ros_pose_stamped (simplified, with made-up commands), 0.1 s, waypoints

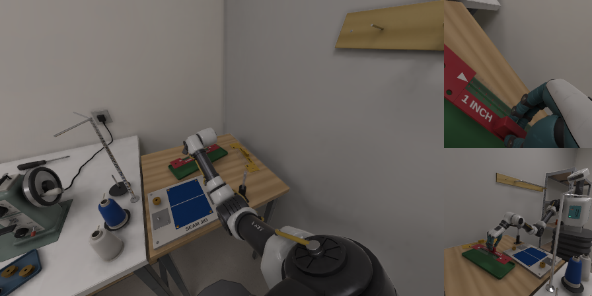R 663 -355 69, 18 -18 -97, 98 4 18, 10, tips 15 33 124, 24 57 125, 7 58 125, -10 42 56, -22 42 51. Base. Head -38 35. Camera 65 -63 566, 65 -50 -58, -61 -79 0
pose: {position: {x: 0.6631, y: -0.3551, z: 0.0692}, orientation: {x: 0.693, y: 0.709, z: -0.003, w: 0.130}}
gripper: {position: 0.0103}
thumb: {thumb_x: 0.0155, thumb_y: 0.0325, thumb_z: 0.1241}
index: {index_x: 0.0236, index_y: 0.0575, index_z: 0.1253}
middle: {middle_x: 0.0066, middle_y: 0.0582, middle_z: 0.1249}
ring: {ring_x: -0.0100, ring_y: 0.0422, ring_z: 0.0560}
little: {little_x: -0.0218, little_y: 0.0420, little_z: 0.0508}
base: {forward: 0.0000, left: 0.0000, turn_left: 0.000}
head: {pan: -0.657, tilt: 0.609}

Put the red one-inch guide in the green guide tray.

pose: {position: {x: 0.6615, y: -0.3538, z: 0.0712}, orientation: {x: 0.693, y: 0.708, z: -0.002, w: 0.134}}
gripper: {position: 0.0000}
thumb: {thumb_x: 0.0175, thumb_y: 0.0527, thumb_z: 0.1170}
index: {index_x: 0.0215, index_y: 0.0481, index_z: 0.1212}
middle: {middle_x: 0.0057, middle_y: 0.0488, middle_z: 0.1204}
ring: {ring_x: -0.0105, ring_y: 0.0418, ring_z: 0.0567}
little: {little_x: -0.0215, little_y: 0.0420, little_z: 0.0508}
base: {forward: 0.0130, left: -0.0287, turn_left: 0.013}
head: {pan: -0.647, tilt: 0.612}
